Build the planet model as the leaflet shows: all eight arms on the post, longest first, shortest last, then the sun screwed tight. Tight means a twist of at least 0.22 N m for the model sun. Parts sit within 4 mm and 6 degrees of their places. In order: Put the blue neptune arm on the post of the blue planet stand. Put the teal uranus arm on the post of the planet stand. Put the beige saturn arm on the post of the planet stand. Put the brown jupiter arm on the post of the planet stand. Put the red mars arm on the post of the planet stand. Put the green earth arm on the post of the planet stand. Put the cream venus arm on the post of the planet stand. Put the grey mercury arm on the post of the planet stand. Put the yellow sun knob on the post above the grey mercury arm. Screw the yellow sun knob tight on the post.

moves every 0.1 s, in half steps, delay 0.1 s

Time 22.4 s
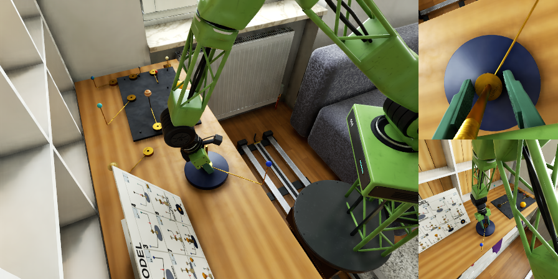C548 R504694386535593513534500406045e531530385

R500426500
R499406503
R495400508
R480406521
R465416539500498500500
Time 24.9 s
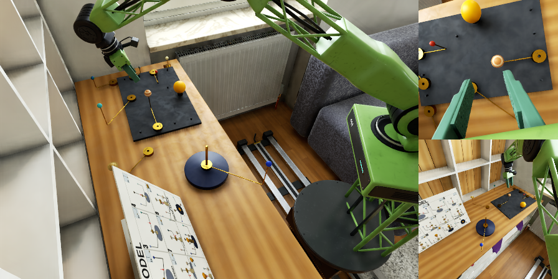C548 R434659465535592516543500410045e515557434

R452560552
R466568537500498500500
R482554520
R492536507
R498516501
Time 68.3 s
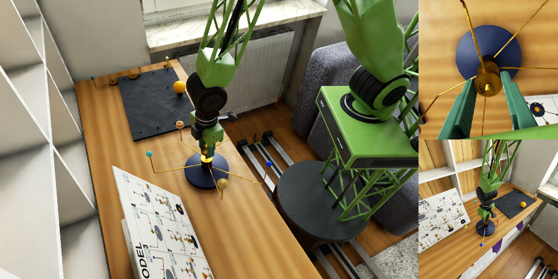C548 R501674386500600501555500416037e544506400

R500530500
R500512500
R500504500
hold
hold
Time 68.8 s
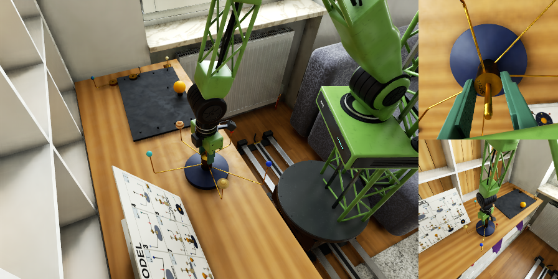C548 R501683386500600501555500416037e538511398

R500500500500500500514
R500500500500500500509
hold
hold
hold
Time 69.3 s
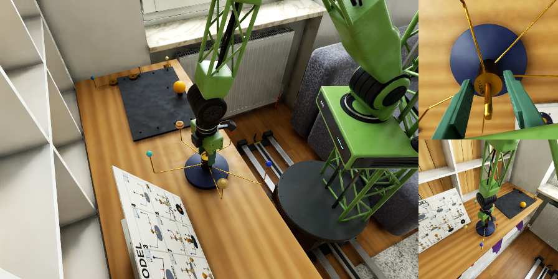C548 R501683386500600501555500416046e538511398

hold
R500486500
R500470500
R500442500
R498420504
R484410519
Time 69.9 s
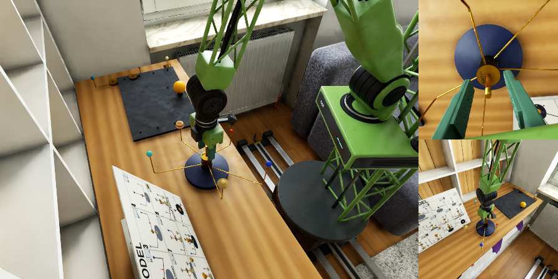C548 R501674386500600501555500416046e543506400

R465418539500502500500
R445442561500504500500
R433462575500504500500
R425482580500506500500
R426492582500506500500
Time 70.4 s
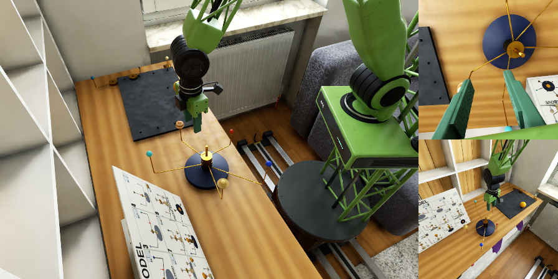C548 R488657400500600500552500415046e552497412

R428496583500506500500
R427500584500506500500
R426500582503508501500
R426500582503508501500
R426500582501506502500
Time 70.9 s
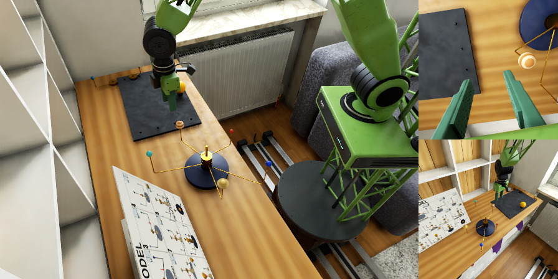C548 R470656421501600500547500412046e542503426

R425502585500506500500
R427502584500506500500
R426502582501506502500
R426500582501506502500
R426500582501506502500
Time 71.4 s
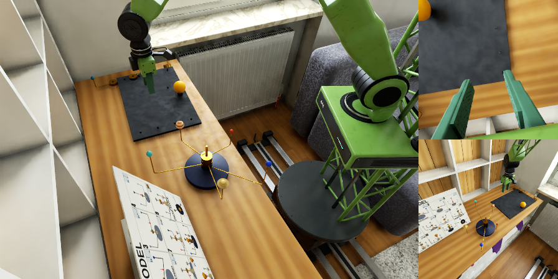C548 R448656446501600500542500409046e532511440

R427500584501506502500
R426500582501506502500
R426502582500506500500
R426504582500506500500
R427504584501508502500
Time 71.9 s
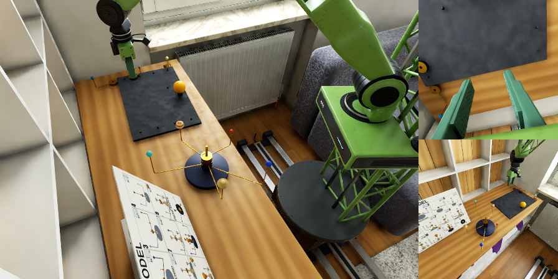C548 R430656466501600500537500407046e521523453

R427506584501508502500
R426512582501506502500
R426518582501506502500
R426522579501506502500
R428530578501506502500
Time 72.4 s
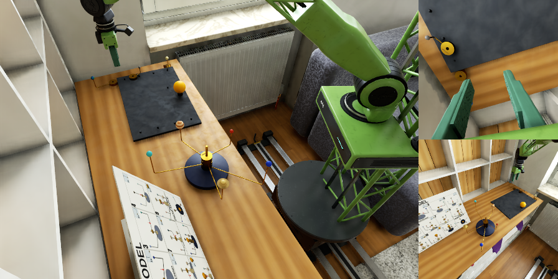C548 R410658489501600500531500405046e509541466

R431544576499506503500
R437556570499506503500
R451568555500504500500
R465574535
R481562519501502502500
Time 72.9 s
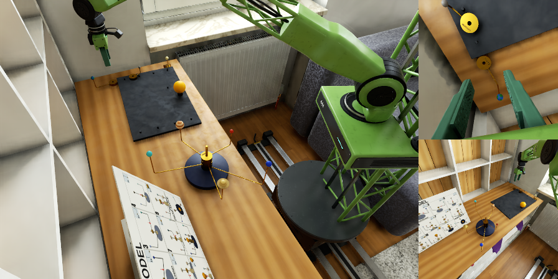C548 R392673509501600500526499403046e496567478

R493540509
R500516500
hold
hold
hold
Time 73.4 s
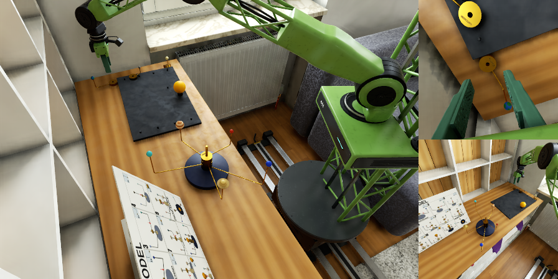C548 R390681511500600500525500403046e493575480

R498514501
R498530501
R499554503
R501570502
R500572500
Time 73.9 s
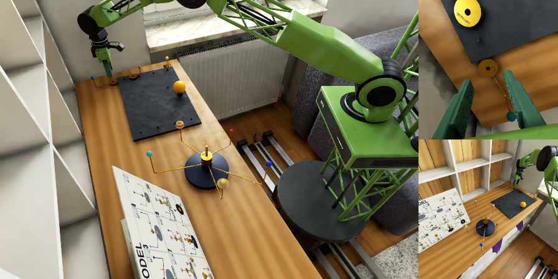C548 R390689511500600500525500403046e492579481

R500562500
R500542500
R500528500
R500514500
hold
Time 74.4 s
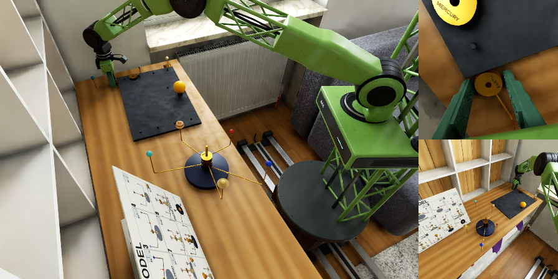C548 R390702511500600500525500403046e489587482

hold
R500500500500498500460
R500500500500498500460
R500500500500500500460
R500500500500500500462
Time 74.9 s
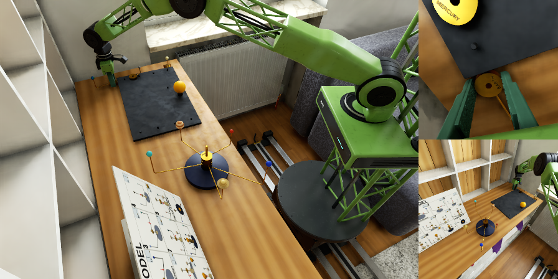C548 R390702511500600500526500403038e489587482

hold
hold
R500492500
R500480500
R499456498
R501428497
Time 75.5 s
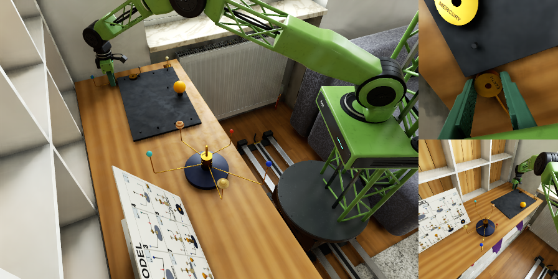C548 R390701511500600500526500403036e490586482

R508408493500498500500
R514398485500496500500
R525400471500494500500
R535406458499492498500
R547418446499492498500
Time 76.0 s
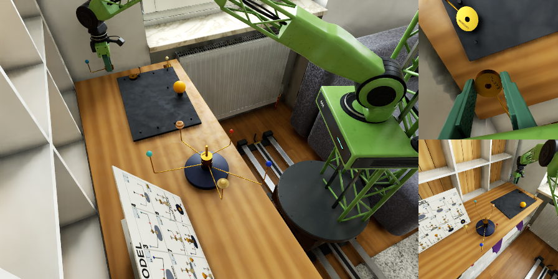C548 R393677508499600500529500404036e496568478

R557434436500492500500
R563446427500490500500
R568456422501490497500
R569470421501490497500
R570478418499492498500
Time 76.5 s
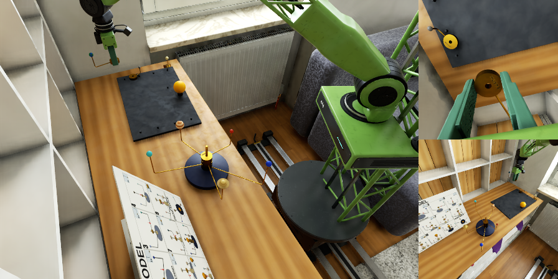C548 R409660490500600500537501407036e508542466

R572486417499492498500
R571494416499490498500
R572496417500490500500
R572496417500492500500
R573498416499492498500
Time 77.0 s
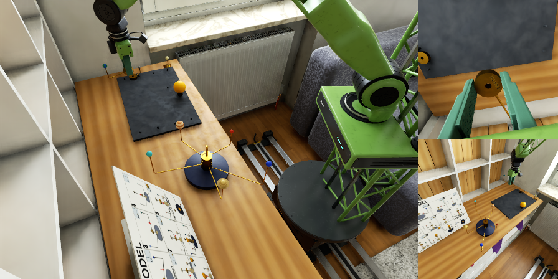C548 R428656467500600501545501411036e520524453

R573500416499490498500
R572500417499490498500
R572498417499492498500
R572498417499492498500
R573498416500490500500
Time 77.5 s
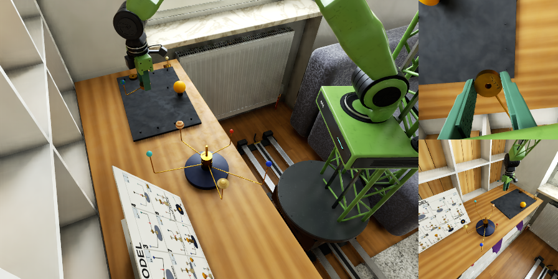C548 R448656444500600500552500415036e531512440

R572500417500490500500
R572500417499492498500
R572498417499492498500
R573498416499490498500
R573498416500490500500
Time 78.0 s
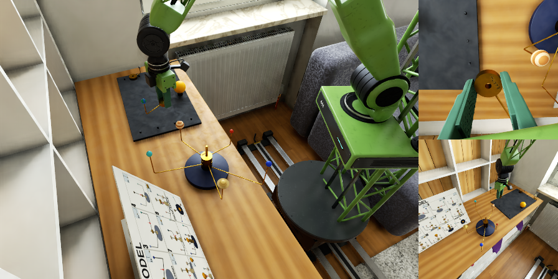C548 R467656421500600500559500419036e541504427

R572500417500492500500
R572500417499492498500
R572500417499490498500
R569500421499492498500
R563498427499496498500
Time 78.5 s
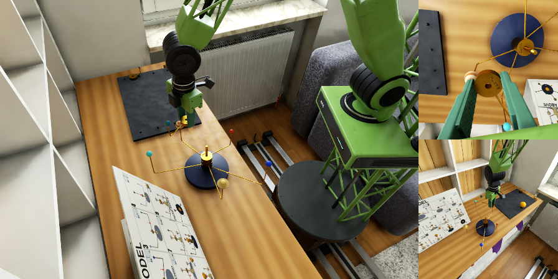C548 R487656398500600501566501425036e551498413

R551498441
R535500461500498500500
R517500478
R507498491
hold
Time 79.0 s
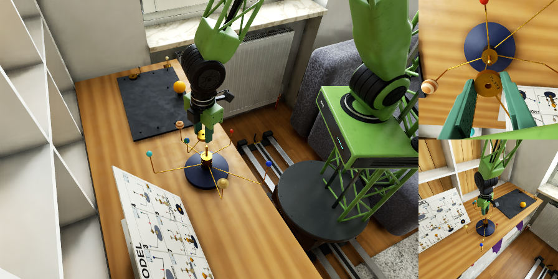C548 R499656385500600501568501427036e558495404

hold
hold
R505512504
R510522505
R510530505
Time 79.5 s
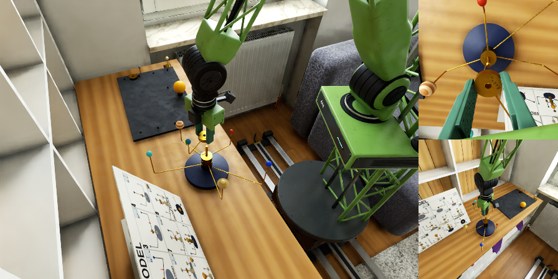C548 R500658385500600501568500427036e557495404

R508532505
R504532502
R503524501
R500518500
R500516500
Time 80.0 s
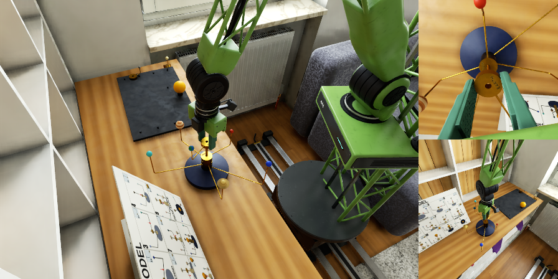C548 R502666386500600501568500427036e552499402

R500514500
R500510500
R500506500
hold
hold
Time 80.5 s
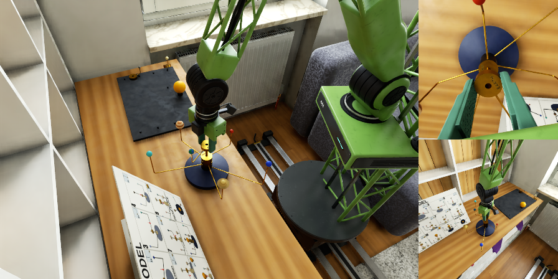C548 R501669386500600501568500427036e549501402

hold
R500526500
R500552500
R498558501
R501542502
R500522500
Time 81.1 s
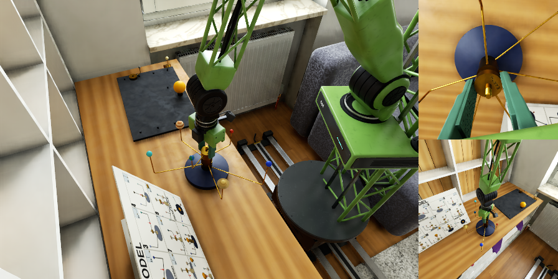C548 R501677386500600501568500427036e543507399

hold
hold
R500502500500500500515
R500502500500500500510
hold
